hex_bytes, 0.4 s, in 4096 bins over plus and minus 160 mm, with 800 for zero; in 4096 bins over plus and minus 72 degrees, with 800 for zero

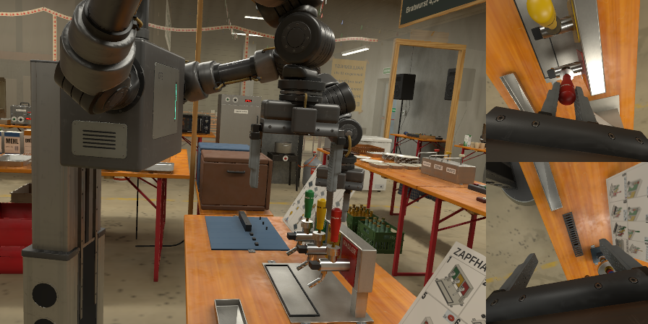R 85 117 623, 0 100 0, 100 0 8, 110. L 251 268 999, 1 100 0, 94 -1 -34, 25. Base. Camera 1287, 1 15 99, 100 -7 0

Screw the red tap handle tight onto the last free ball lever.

8008008008008008000007FE8068037FD7FBDB0D6B800800800
